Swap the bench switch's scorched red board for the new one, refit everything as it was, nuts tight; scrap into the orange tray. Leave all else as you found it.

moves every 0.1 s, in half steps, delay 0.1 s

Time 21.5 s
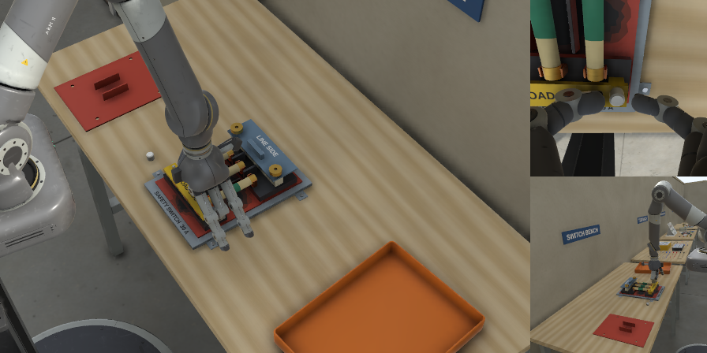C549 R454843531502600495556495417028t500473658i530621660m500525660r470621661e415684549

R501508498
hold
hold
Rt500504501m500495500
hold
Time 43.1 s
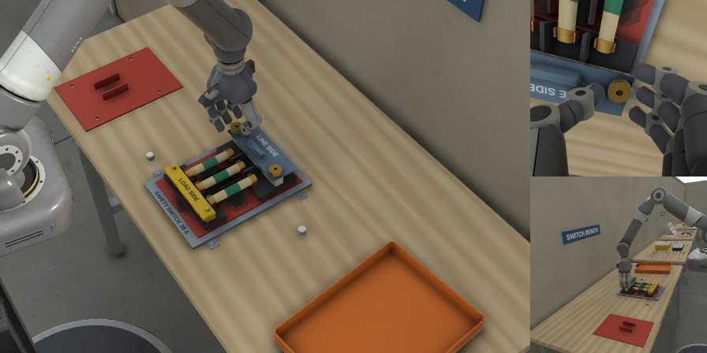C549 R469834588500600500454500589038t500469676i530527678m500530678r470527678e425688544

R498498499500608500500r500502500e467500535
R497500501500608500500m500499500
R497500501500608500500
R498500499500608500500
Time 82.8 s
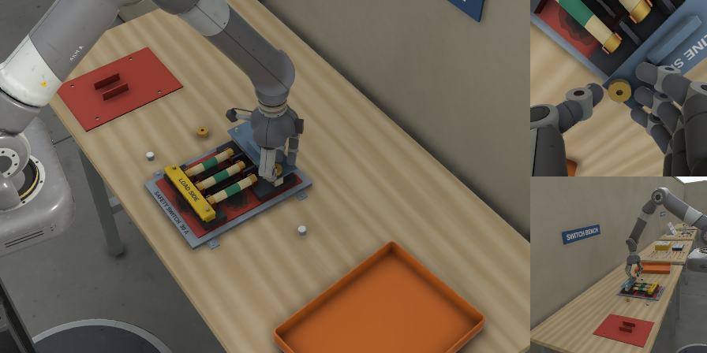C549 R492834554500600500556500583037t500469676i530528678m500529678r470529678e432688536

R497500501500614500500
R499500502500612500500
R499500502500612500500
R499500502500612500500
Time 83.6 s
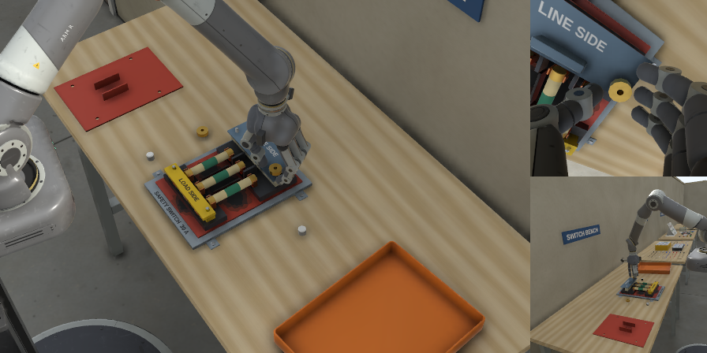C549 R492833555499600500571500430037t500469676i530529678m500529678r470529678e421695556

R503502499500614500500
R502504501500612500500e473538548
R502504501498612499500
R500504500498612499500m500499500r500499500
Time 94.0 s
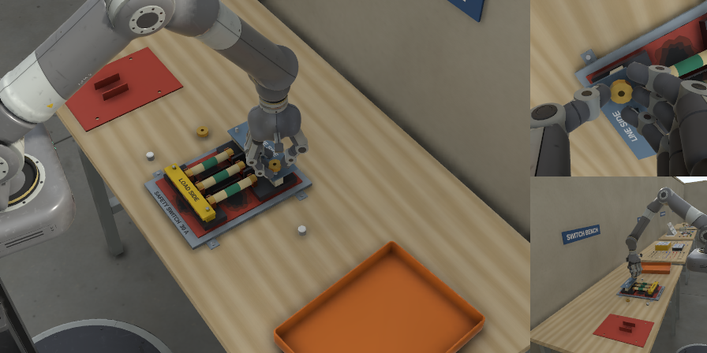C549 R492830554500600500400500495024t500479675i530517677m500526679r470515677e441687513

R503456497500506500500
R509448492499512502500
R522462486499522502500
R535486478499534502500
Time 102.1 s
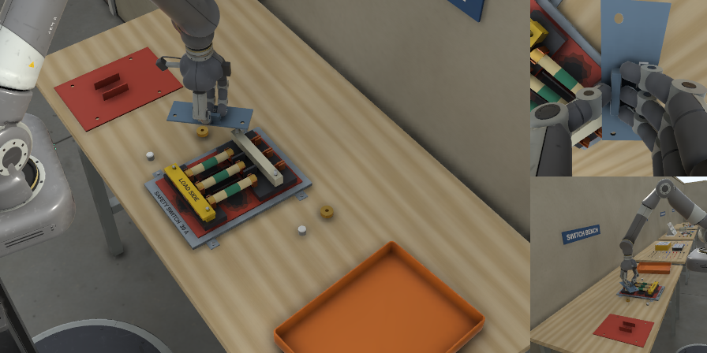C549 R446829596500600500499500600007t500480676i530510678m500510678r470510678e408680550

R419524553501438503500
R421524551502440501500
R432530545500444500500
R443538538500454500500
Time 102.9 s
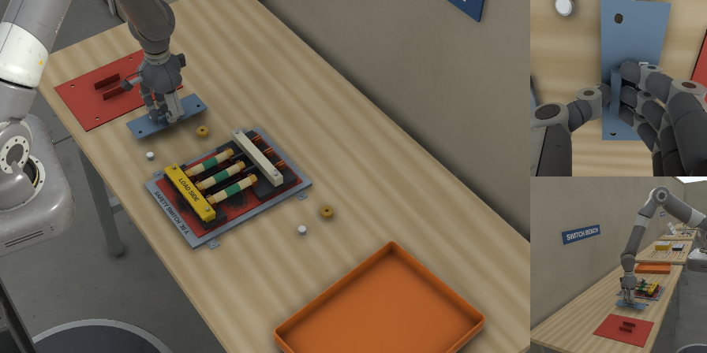C549 R425847609500600500445500584007t500480676i530510678m500510678r470510678e407692564

R500526500
R500514500502500501500
R501506498
R501502498
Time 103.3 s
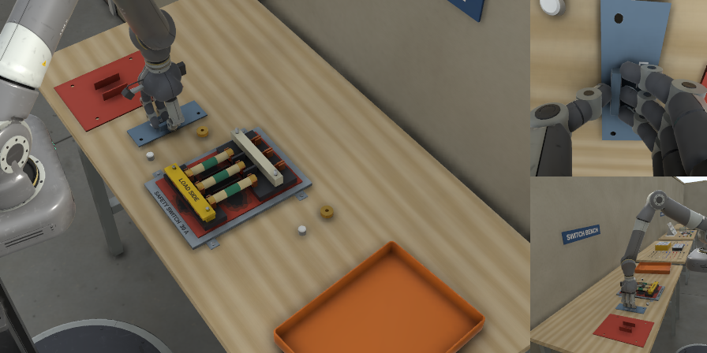C549 R425851609499600500445500583007t500480676i530510678m500510678r470510678e408695565

hold
hold
Rt500510496i500496498m500495498r500495498
R500498500t500501500i500499500m500499500r500500501
R500496500t500498500i500502500m500502500r500502500
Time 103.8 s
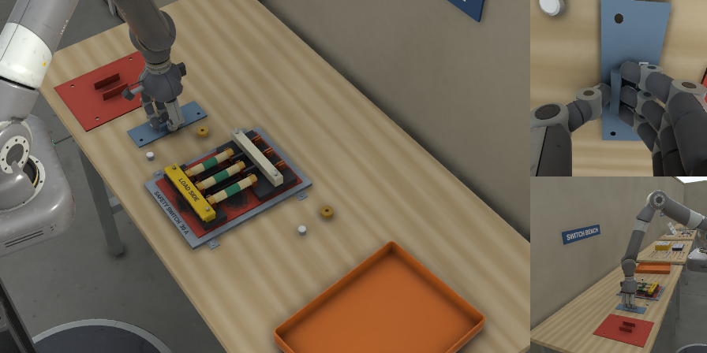C549 R425851609500600500445500583008t500480676i530510678m500511678r470510678e408695565

Rt500497500i500503500m500503500r500503500
Rt500496500i500504500m500504500r500504500
Rt500493500i500511500m500510500r500512500
Rm500510500
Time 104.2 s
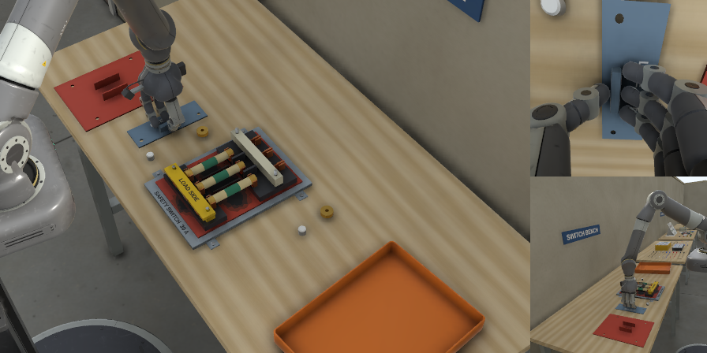C549 R425851609499600500445500583017t500475677i530515678m500516678r470515679e408695565

Rt500499499i500508500
hold
R500498500
R500488500t500501500
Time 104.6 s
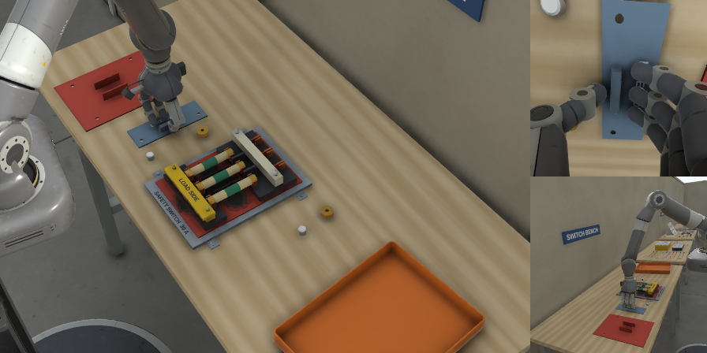C549 R425850610499600500445500583026t500474676i530523678m500523678r470524679e408695565

R501476498
R502456494
R504438487t500496500i500504500m500504500r500504499
R508432469t500488500i500513500m500513500r500512500
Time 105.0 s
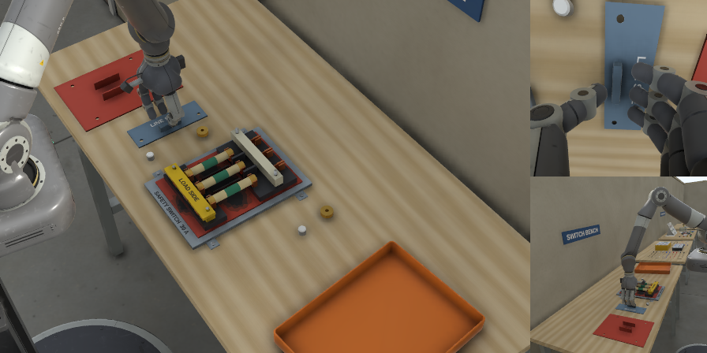C549 R425841608500600500445499583027t500474676i530524678m500524678r470524678e406688560

R514438452t500480500i500521500m500521500r500520500
R517454436t500474500i500526500m500526500r500525500e493454451
R521470427t500472500i500527500m500527500r500528500
R523476421t500471500i500528500m500528500r500528500
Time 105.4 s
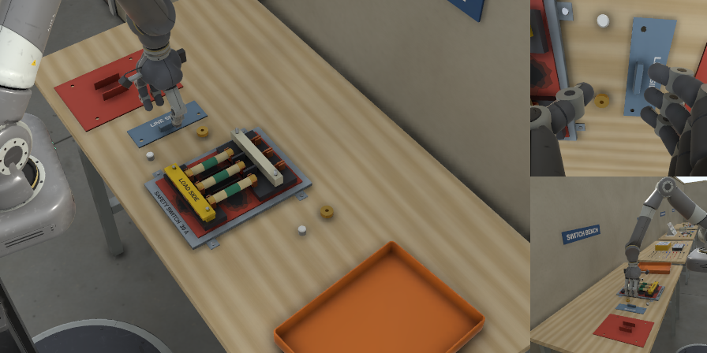C549 R429830595500600501445499583077t500450676i530550679m500550679r470550679e405677548

R523478421t500472499i500527499m500527499r500528499
R523478421t500470499i500522500m500522500r500522500
R523478421t500472497i500523498m500523498r500523498
R523478421t500471492i500527492m500527492r500527492
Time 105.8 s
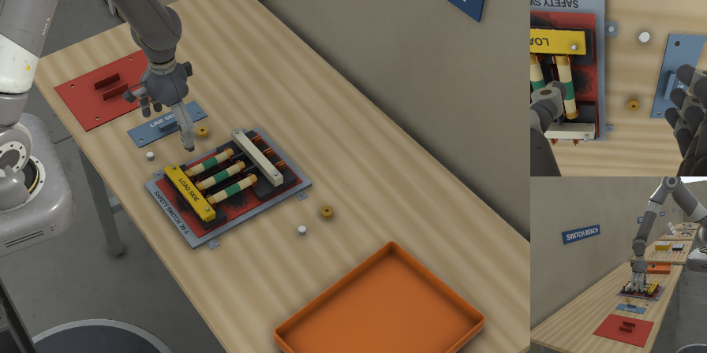C549 R435825575499600501445499583150t500412675i530585678m500585678r470585678e407670536

R523480421t500475489i500526489m500526489r500526489
R522480423i500518490m500518490r500518490
R522480423t500489493
R520486422
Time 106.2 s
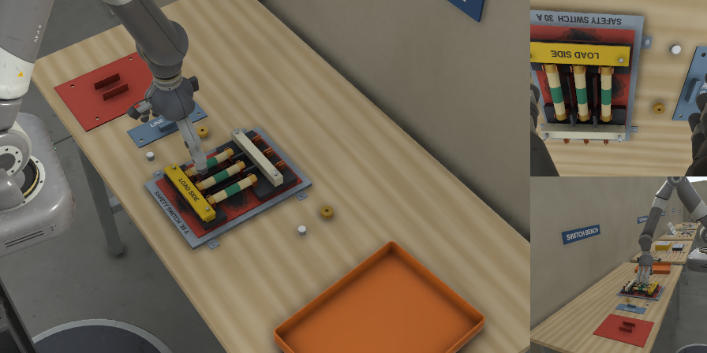C549 R439821560499600501445499583152t500393666i530606668m500606668r470606668e407665524

R521498427t500497498
R517524443
R511550461
R505570480
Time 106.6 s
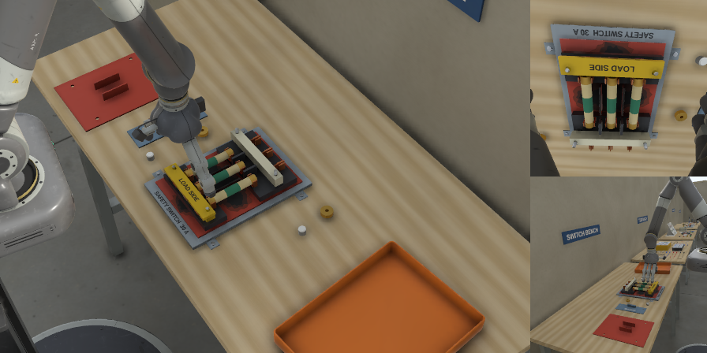C549 R443826547499600501445499583152t500390664i530607667m500607667r470607667e413667520

R503576492
R501568498
R500554500501498498500
R500536500
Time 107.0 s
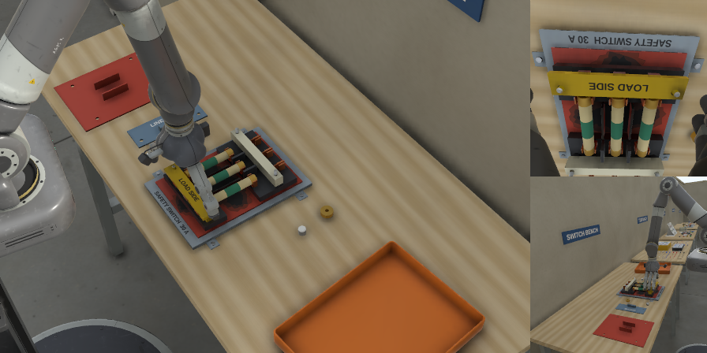C549 R443842546499600500444499583152t500390664i530607667m500607667r470607667e423676528

R500522500t500504504i500497503m500497503r500497503
R500512500t500512509i500489508m500489508r500489508
Rt500514509i500489508m500489508r500488508
R500502500t500512507i500487508m500487508r500487508
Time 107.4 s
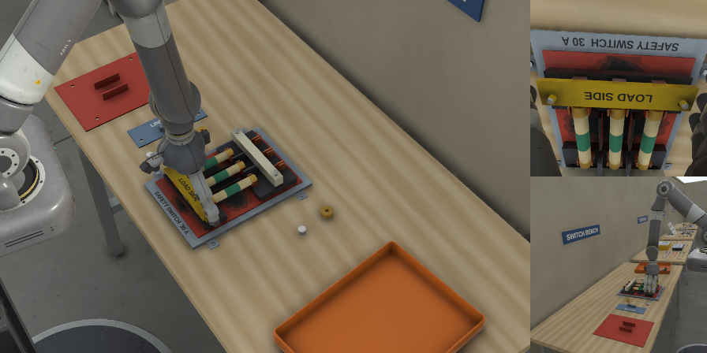C549 R443844546500600500444499583152t500397670i530600673m500601672r470600673e425679530

Rt500507503i500500499m500499500r500499500
Rt500508504i500501499m500496501r500501499
Rt500512506i500501499m500493503r500500499
Rt500514506i500497501m500491504r500497501
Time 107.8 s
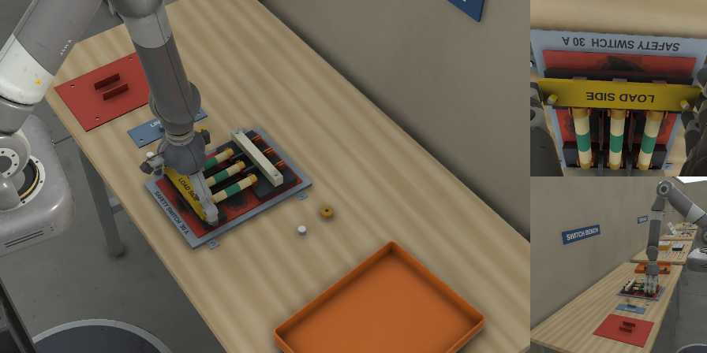C549 R443844546500600500444500583152t500400672i530597674m500602671r470596674e425679530

Rt500513506
R499500502m500490505
R500492500t500511505m500489505
R501482498
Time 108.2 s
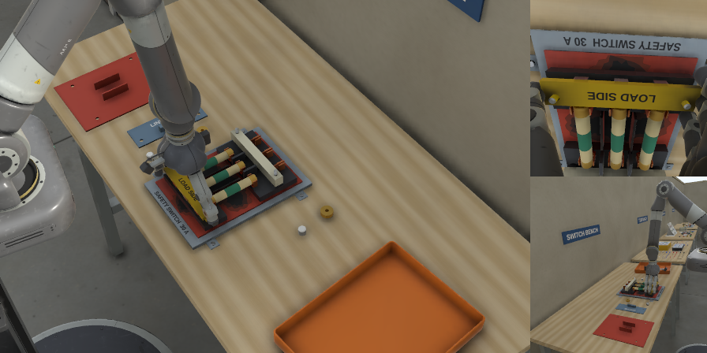C549 R443843545500600500444500583152t500402673i530594675m500603671r470594675e425679530

R500472500t500510504m500488505
R501468498
R500468500t500509504m500487506
R500468500t500508504m500485507
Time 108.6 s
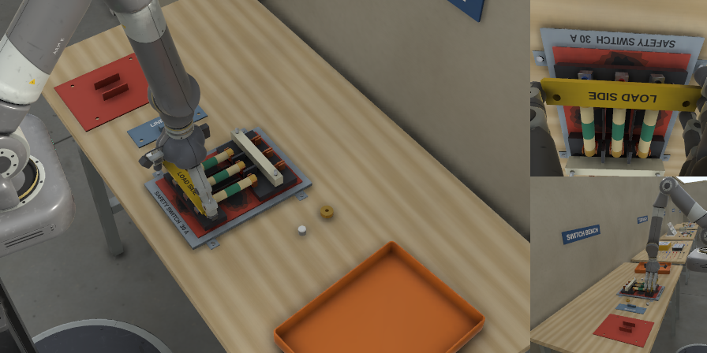C549 R443837545500600500444500583152t500403673i530594675m500603670r470594675e421674526

R501460503
R504452508e464470481
R514450522
R524456542
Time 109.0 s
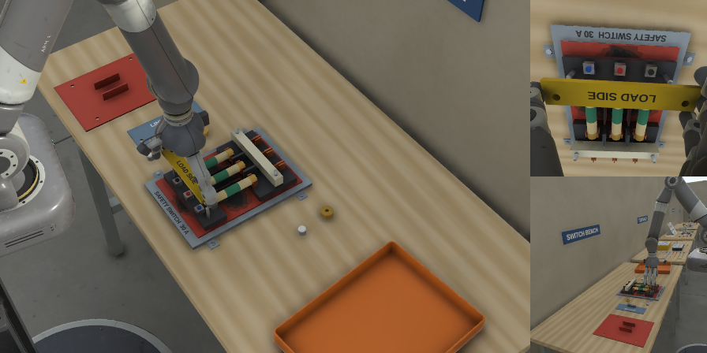C549 R445827548500600501444499583152t500402673i530594675m500603671r470594675e414668522

R538476562
R548498577
R551512585t500508504m500485507
R553516588
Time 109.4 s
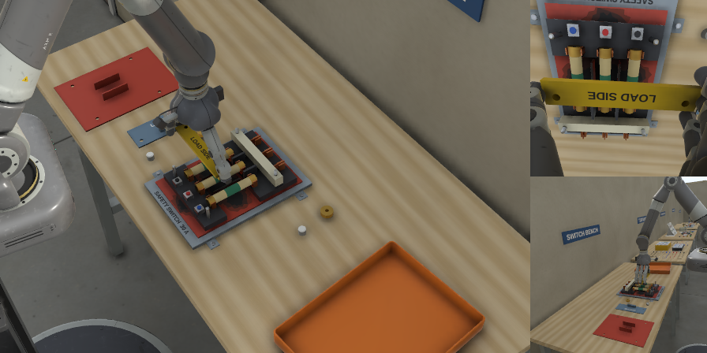C549 R456826566499600500444500583152t500402673i530594675m500602671r470594675e417672528

R551516585
R551516585
R551516585
R551516587
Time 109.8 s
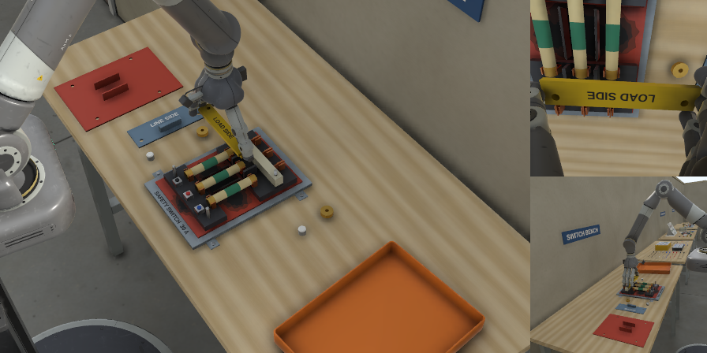C549 R467830586499600500444500583152t500401672i530594675m500602672r470594675e424683538

R551516585
R551516585t500508504m500484507
R551516585
R551516585
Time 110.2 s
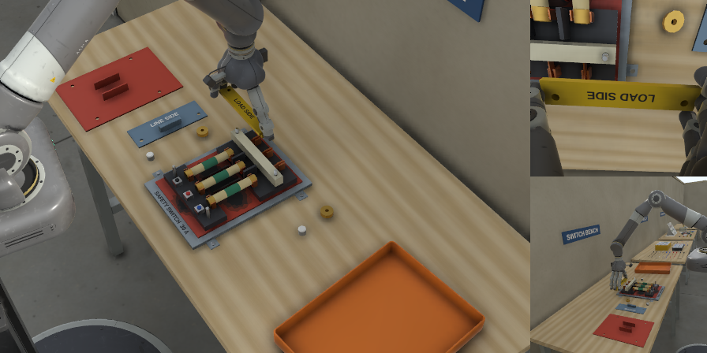C549 R478833605499600500444500583152t500400672i530594675m500601672r470594675e430696548

R550520582
R547530579
R536548561
R526562541
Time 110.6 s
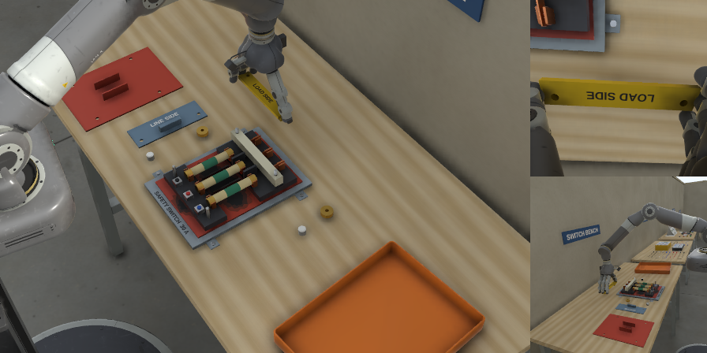C549 R487840619499600499444500583152t500400672i530594675m500601672r470594675e434715557

R514558520
R506544506
R502526501
R498516499
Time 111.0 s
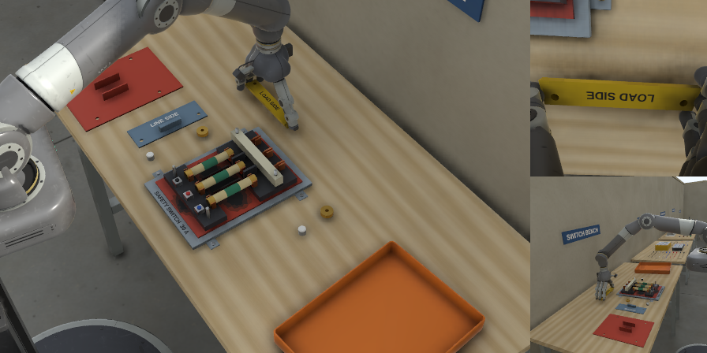C549 R489851622499600500444500583152t500400672i530594675m500601672r470594675e436725560

hold
R501502498
hold
hold
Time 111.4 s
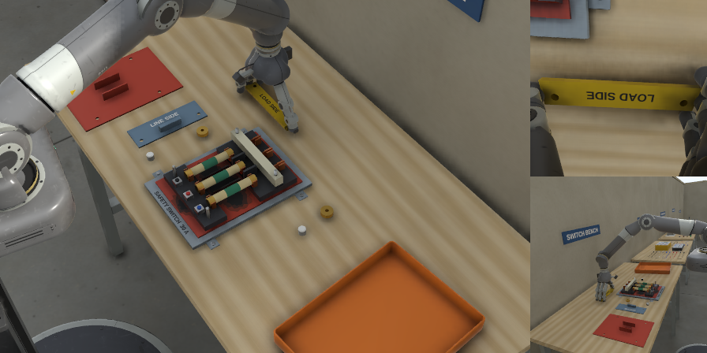C549 R489851622500600500444499583152t500400672i530594675m500601672r470594675e436725560

R500498500t500507503m500489505
Rt500502501m500496502
R500496500t500499500i500501500m500501500r500501500
Rt500498499i500503500m500502499r500503500
Rt500497498i500504499m500503497r500504499
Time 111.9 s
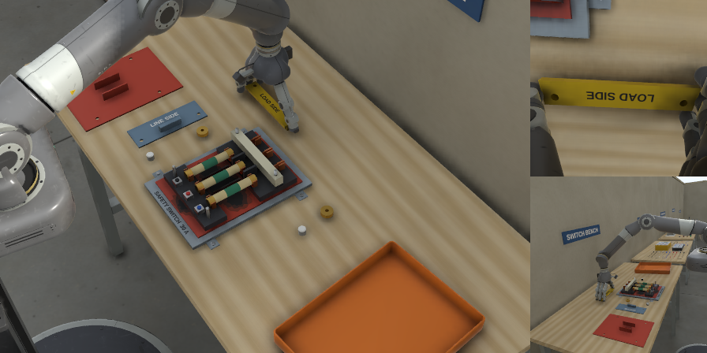C549 R489851622500600500444499583152t500399671i530596675m500602672r470595675e436725560

Rt500496496i500504498m500504496r500504498
Rt500489491i500514490m500512491r500513490
Rt500492494i500512491m500508493r500512491
Ri500508494m500503497r500509493
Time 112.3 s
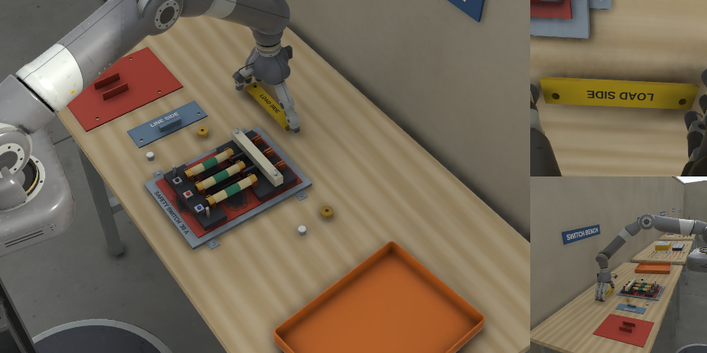C549 R489851622500600500444499583152t500392665i530607668m500611665r470605668e436725560

R500498500t500498499m500497502r500503498
R500488500i500499501e490490505
R499472497r500499501e489478502
R498448493t500501500e491458490
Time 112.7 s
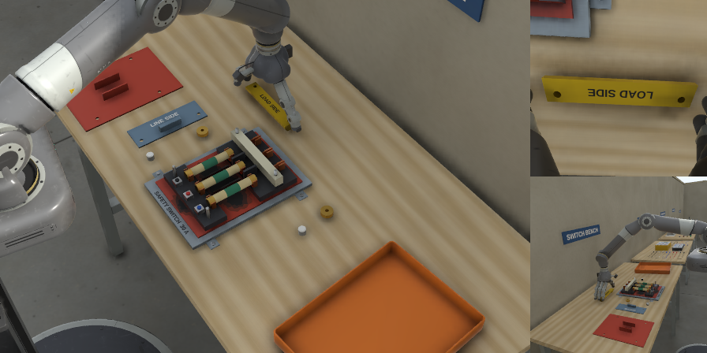C549 R489848622500600500444500583152t500390664i530608667m500608666r470608666e435723561

R498430482t500497497i500503497m500503497r500503497e492440480
R494426456t500496496i500505496m500504497r500505496
R490434431m500504497
R487448413t500497498
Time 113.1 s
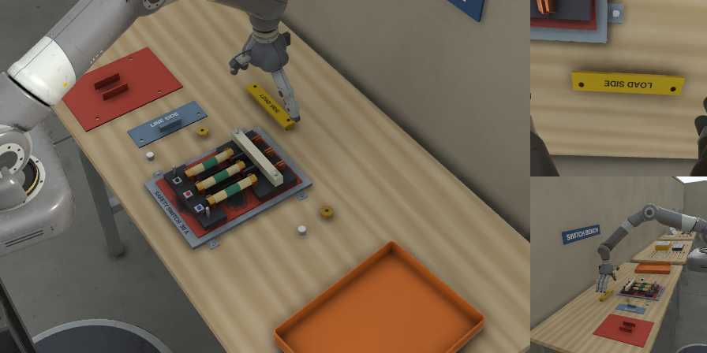C549 R487831610500600501444499583152t500387661i530612663m500612664r470612663e433706553

R484462404
R483466401
R485466402
R485470402
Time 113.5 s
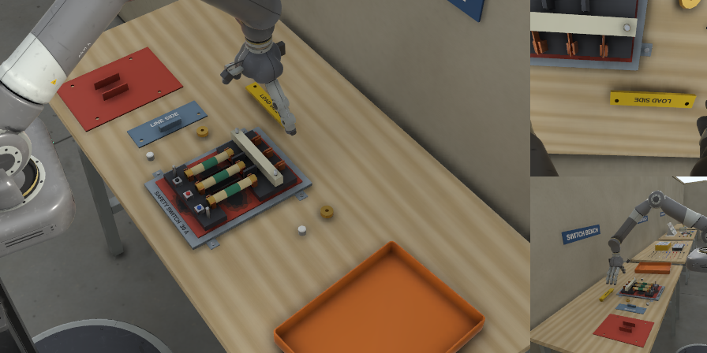C549 R484825591500600501444499583152t500385661i530612663m500612663r470612663e430689540

R485478406
R488500422
R491526440497502501500
R495558465
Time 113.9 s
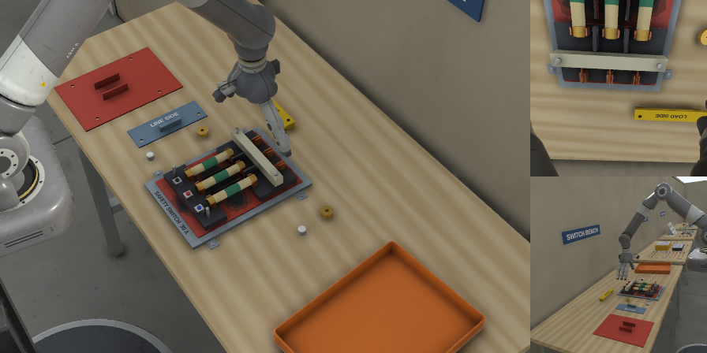C549 R481826573500600501445500583152t500385661i530612663m500612663r470612663e429683531

R497580484
R499578496
R500562500
R498542499
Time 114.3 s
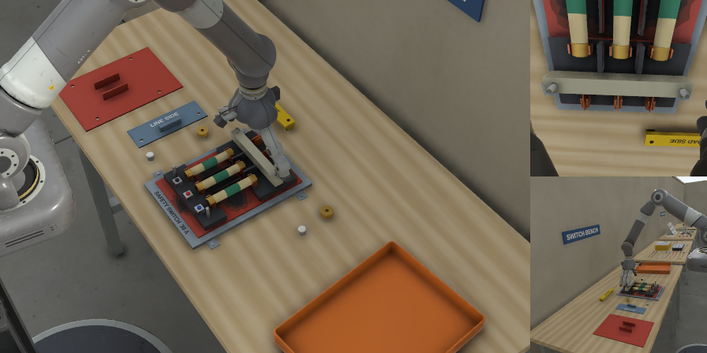C549 R481841572499600500445500583152t500385661i530612663m500612663r470612663e436692535

R500526500t500506505i500495504m500495504r500495504
R500512500t500513510i500488509m500488509r500488509
R500504500t500514510
Rt500514510i500487509m500488509r500488509
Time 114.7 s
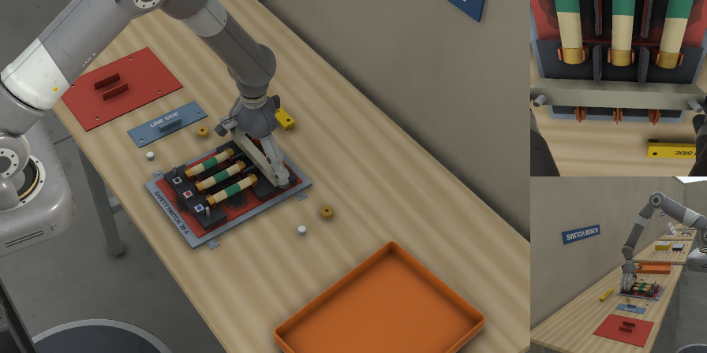C549 R481844571500600500445500583152t500393667i530602671m500607668r470602671e437694536

R500502500t500504502i500500499m500497501r500500499
Rt500507503i500500499m500494502r500501499
R497506501t500511505i500500499m500490504r500500499
Rt500512506i500497501m500489505r500497501
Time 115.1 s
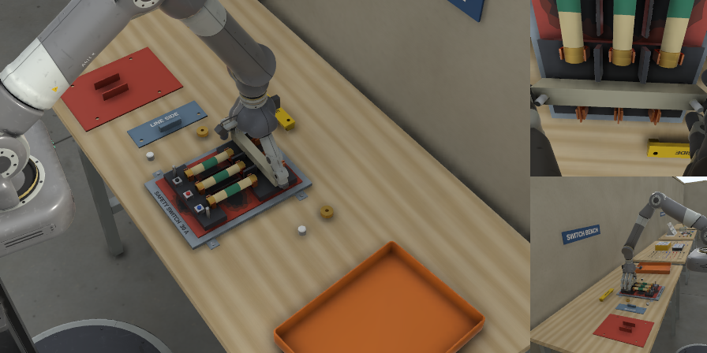C549 R481844571500600500445500583152t500395668i530600671m500607667r470601671e437694536

hold
R498500499m500489506
R500492500
R500482500m500488506
